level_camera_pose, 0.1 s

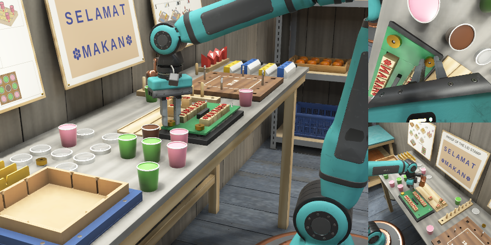R -41 407 1255, 0 100 0, -93 0 -37, 23. Camera 455, 0 31 95, 100 1 0
R490602564500600500407500463023

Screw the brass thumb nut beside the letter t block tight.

R490602564500600500401500510013
